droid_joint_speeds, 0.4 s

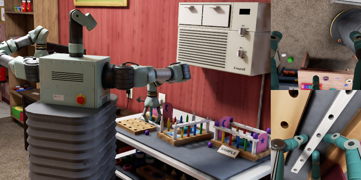R joints 89 40 -110 91 -115 83 -110, 526 -250 30, 0 0 -100, 73 -68 0, 39, tips 0 -28 147, 24 13 147, -24 14 147. L joints 98 71 -71 117 -133 147 -99, 370 372 288, 0 0 -100, 0 -100 0, 142, tips 0 82 147, 71 -41 147, -71 -41 147. Torso joints 312. Base. Camera -1393 -652 669, 94 25 -23, 26 -97 2

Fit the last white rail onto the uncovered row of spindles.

[-0.01, 0.00, 0.00, 0.00, 0.00, -0.01, 0.00, 0.72, 0.000, 0.000, 0.000, 0.003, 0.003, 0.000, 0.000, 0.003, 0.002, 0.00, 0.00, 0.00, 0.00, 0.00, 0.00, 0.00, 0.00, 0.000, 0.000, 0.000, 0.000, 0.000, 0.000, 0.000, 0.000, 0.000, 0.000, 0.000, 0.000, 0.000]
